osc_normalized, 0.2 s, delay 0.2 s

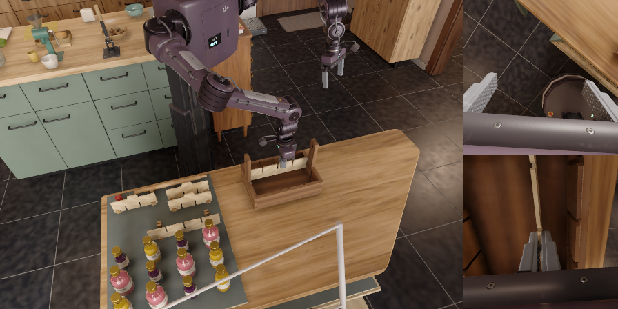R 484 -57 79, 0 0 -100, -82 58 0, 3. L 474 314 282, 17 -1 -99, -3 -100 0, 110. Base. Camera 947 -859 1070, -48 52 -71, 77 64 -5

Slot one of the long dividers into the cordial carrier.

[-0.004, 0.001, -0.022, 0.000, 0.000, 0.000, 0.99, 0.000, 0.000, 0.000, 0.000, 0.000, 0.000, -1.00, 0.000, 0.000, 0.000]
